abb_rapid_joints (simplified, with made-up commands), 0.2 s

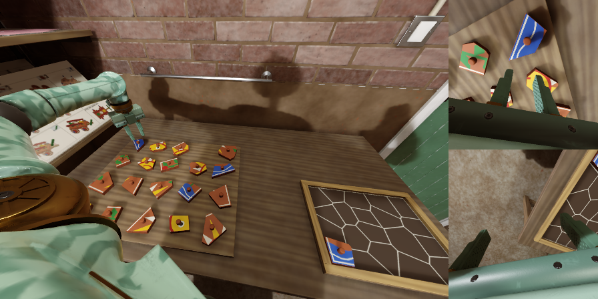R joints 103 79 -75 122 -128 130 -157, 402 -364 1000, 1 1 -100, 42 91 1, 110. L joints 79 94 -73 75 126 -102 -84, 367 673 897, 1 -1 -100, 99 -13 1, 32. Torso joints 245. Base. Head 37 42. Camera 173 50 1286, 59 45 -67, 60 -80 0
T_ROB_R: MoveAbsJ [103.5,78.6,-74.6,122.4,-127.6,130.2,-157.4], v10, fine, tool0;
T_ROB_R: g_MoveTo 110.0;
T_ROB_L: MoveAbsJ [79.0,94.1,-72.8,75.2,125.5,-102.1,-84.5], v10, fine, tool0;
T_ROB_L: g_MoveTo 32.3;
Set_torso [245.3];
Set_base [0.0,0.0,0.0];
Set_head [36.9,41.9];

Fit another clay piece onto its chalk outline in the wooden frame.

T_ROB_L: MoveAbsJ [78.7,90.9,-72.1,64.2,124.7,-102.4,-97.0], v300, fine, tool0;
